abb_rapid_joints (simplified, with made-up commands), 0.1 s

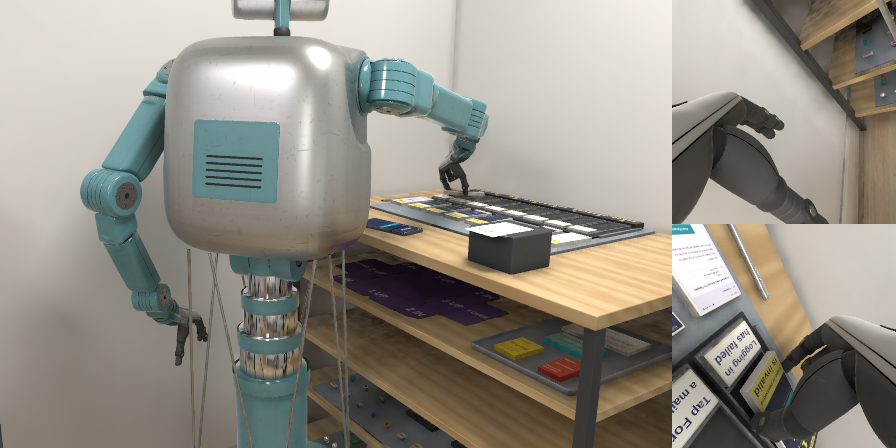R joints 82 26 -77 37 93 -45 -59, 721 -282 877, 26 -24 -93, 59 81 -4, 35, tips 16 12 124, 15 79 125, 6 45 62. L joints -41 10 -4 77 17 17 -7, 100 271 532, 14 0 -99, -99 0 -14, 96, tips 15 12 123, 21 -106 124, 4 -106 125. Torso joints 289. Base. Camera -1183 -568 1200, 92 32 -22, 34 -94 1
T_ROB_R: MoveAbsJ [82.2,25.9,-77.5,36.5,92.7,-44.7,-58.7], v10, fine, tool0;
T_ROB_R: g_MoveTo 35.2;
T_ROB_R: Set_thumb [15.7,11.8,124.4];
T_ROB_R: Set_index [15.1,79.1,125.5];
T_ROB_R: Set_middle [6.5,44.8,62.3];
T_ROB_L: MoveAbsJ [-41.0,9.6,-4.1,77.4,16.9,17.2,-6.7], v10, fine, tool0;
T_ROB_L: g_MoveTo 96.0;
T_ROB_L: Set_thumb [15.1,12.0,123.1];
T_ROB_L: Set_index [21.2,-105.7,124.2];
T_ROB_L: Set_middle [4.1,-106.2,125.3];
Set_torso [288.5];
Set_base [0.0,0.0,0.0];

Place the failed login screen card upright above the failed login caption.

T_ROB_R: MoveAbsJ [81.2,27.3,-76.2,38.3,93.6,-43.3,-59.5], v80, fine, tool0;
T_ROB_R: g_MoveTo 36.0;
T_ROB_R: Set_thumb [14.7,11.3,124.4];
T_ROB_R: Set_index [15.1,81.6,125.5];
T_ROB_R: Set_middle [6.5,44.8,62.2];
T_ROB_L: MoveAbsJ [-40.9,9.7,-4.1,77.4,16.9,17.2,-6.7], v10, fine, tool0;
T_ROB_L: Set_middle [4.1,-106.1,125.3];
Set_base [-0.1,0.0,0.0];
